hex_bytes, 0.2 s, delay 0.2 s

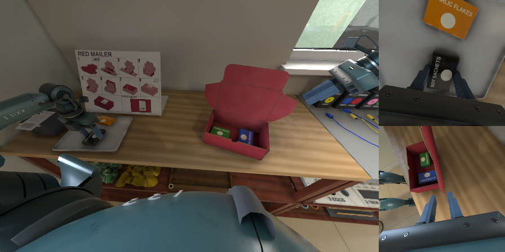R 402 238 361, -52 84 17, 37 4 93, 26. L -418 424 354, 1 100 0, 99 -1 -12, 52. Base. Head 21 46. Camera 447, 0 72 70, 100 0 0

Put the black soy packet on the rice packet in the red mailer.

804802803800800800C477B092763780C80081E90C800800800800800
